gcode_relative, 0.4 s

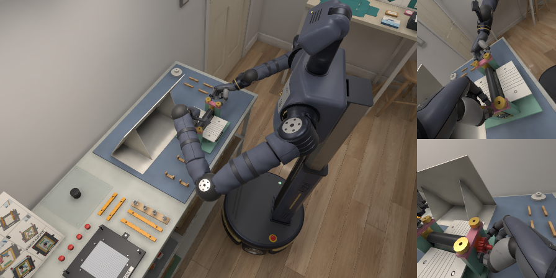R 409 -156 98, 20 74 -64, 97 -26 0, 17, tips 14 26 124, 14 69 125, 6 45 63, -10 43 56, -22 42 51. L 461 43 151, 0 1 -100, 9 100 1, 0, tips 15 -38 124, 17 -56 126, 6 -44 74, -10 -40 66, -22 -39 59. Base. Camera 235 812 1194, 11 -56 -82, -97 -25 4

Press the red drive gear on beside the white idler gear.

T1 G91 G1 X0.0 Y0.0 Z0.0 A0.0 B0.0 C0.0 S1.9
T2 G91 G1 X0.3 Y0.1 Z-11.1 A0.0 B0.0 C0.0 S0.4
